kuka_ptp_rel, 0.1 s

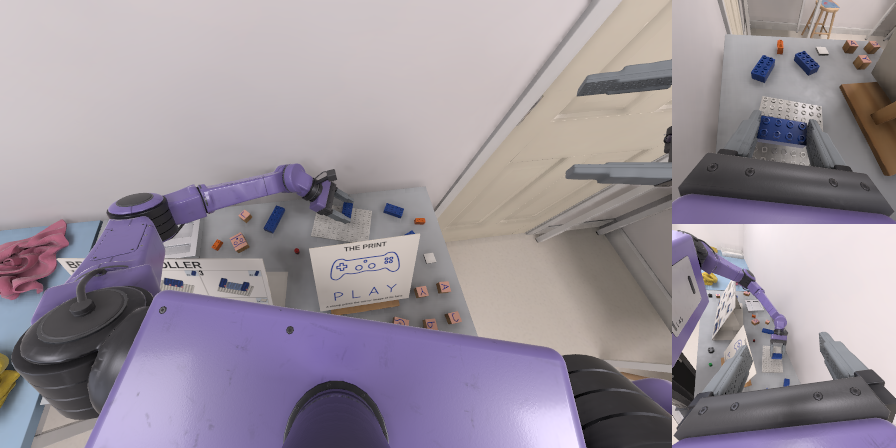R joints 133 99 80 121 126 87 -96, 373 -254 529, 21 90 -39, 91 -4 41, 94. L joints 55 40 95 87 104 48 -86, 484 25 66, -3 -79 -62, -100 3 0, 62. Torso joints 793. Base. Head 8 64. Camera 111 9 728, 43 6 -90, 14 -99 0

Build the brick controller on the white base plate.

L: PTP_REL {A1 -0.05, A2 -0.35, A3 -0.25, A4 0.48, A5 -0.54, A6 -1.16, A7 1.66}
L: GRIP(52.5)
